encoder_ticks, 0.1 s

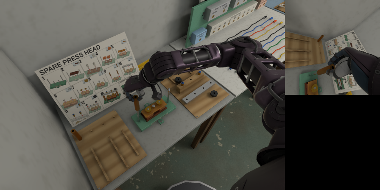R joints 34 66 -40 123 51 -68 32, 457 -238 209, 1 -4 -100, 96 28 -1, 12, tips 12 26 105, 20 48 105, 5 52 105, -8 36 47, -18 35 43. Torso joints 759. Base. Camera 245 63 741, 30 -50 -81, -90 -44 -6
2438,2803,1596,3452,2632,1279,2411,12,12,26,105,20,48,105,5,52,105,-8,36,47,-18,35,43,759,0,0,2048

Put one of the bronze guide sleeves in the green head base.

2435,2801,1594,3450,2624,1280,2412,0,12,36,102,19,43,104,5,47,103,-9,36,47,-18,35,43,759,0,0,2048
